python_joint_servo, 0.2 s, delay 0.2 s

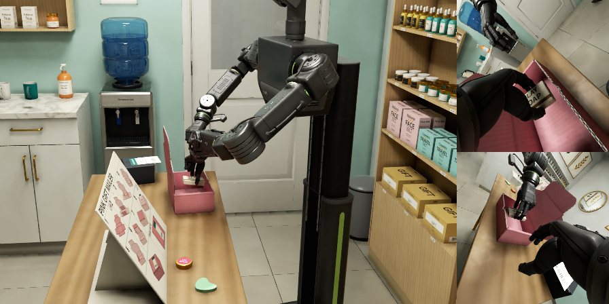R joints -67 73 22 121 124 -18 -80, 307 -302 123, 17 20 -96, 63 73 26, 49, tips 13 8 105, 20 70 105, 6 70 105, -8 33 56, -18 33 50. L joints 57 17 -98 98 52 -41 -10, 363 -110 78, 16 -1 -99, 11 99 1, 43, tips 13 -15 104, 20 -70 105, 5 -71 105, -8 -34 48, -18 -34 43. Torso joints 887. Base. Camera 802 1561 768, -30 -90 -32, -95 31 1
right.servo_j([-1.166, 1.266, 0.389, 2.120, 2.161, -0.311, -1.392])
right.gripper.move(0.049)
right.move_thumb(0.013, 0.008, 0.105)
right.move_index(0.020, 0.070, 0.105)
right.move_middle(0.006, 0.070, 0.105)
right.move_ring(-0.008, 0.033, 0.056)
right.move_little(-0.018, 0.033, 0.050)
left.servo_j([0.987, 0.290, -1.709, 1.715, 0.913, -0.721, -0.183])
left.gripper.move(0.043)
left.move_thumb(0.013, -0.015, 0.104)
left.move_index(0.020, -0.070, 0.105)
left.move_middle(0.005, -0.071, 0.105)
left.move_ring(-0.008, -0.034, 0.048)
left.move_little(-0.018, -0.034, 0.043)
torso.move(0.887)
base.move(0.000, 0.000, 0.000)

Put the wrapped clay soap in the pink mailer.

right.servo_j([-1.166, 1.264, 0.390, 2.120, 2.161, -0.312, -1.393])
right.move_middle(0.005, 0.070, 0.105)
right.move_little(-0.017, 0.033, 0.050)
left.servo_j([0.949, 0.214, -1.747, 1.439, 1.258, -0.613, -0.471])
left.gripper.move(0.028)
left.move_thumb(0.014, -0.035, 0.099)
left.move_index(0.019, -0.060, 0.104)
left.move_middle(0.005, -0.061, 0.103)
